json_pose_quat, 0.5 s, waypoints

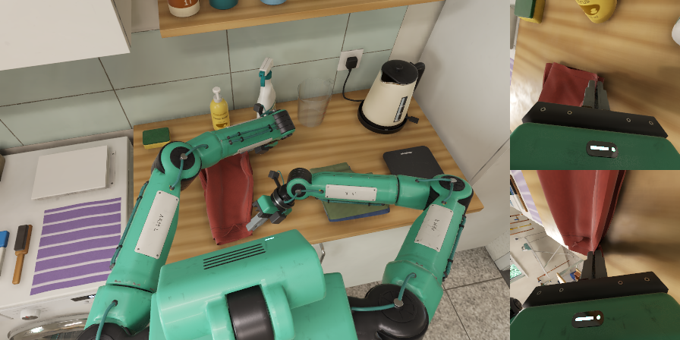R 425 -27 909, -21 68 -71, 21 -67 -71, 3. L 713 -29 913, 22 55 -81, 25 -83 -50, 3. Base. Camera -24 -6 1871, 56 -4 -83, -10 -99 -2
{"right": {"position": [0.425, -0.027, 0.909], "rotation": [0.379, -0.913, -0.140, 0.058], "gripper": 0.003}, "left": {"position": [0.713, -0.029, 0.913], "rotation": [0.276, -0.946, -0.088, -0.144], "gripper": 0.003}, "base": [0.000, 0.000, 0.000]}

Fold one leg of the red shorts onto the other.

{"right": {"position": [0.426, -0.028, 0.909], "gripper": 0.018}, "left": {"position": [0.714, -0.030, 0.913], "rotation": [0.276, -0.946, -0.086, -0.146], "gripper": 0.019}}
